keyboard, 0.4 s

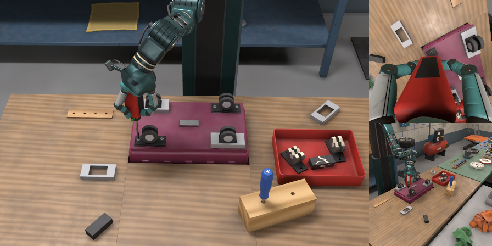R -136 909 936, -8 100 2, 85 6 52, 32, tips 0 -30 151, 25 14 150, -12 7 147. Base. Camera 1096, -1 72 70, 100 1 0

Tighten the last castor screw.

> r13
